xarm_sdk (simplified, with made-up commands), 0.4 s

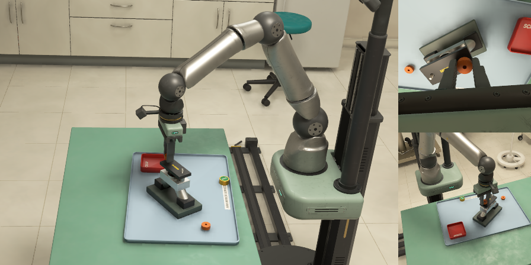R 523 203 148, 0 0 -100, 17 -99 0, 25. Camera 662 1833 1106, -12 -87 -47, -99 10 6
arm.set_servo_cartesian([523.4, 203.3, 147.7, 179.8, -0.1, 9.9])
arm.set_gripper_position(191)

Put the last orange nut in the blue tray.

arm.set_servo_cartesian([523.2, 204.1, 146.6, 180.1, 0.0, 25.7])
arm.set_gripper_position(0)
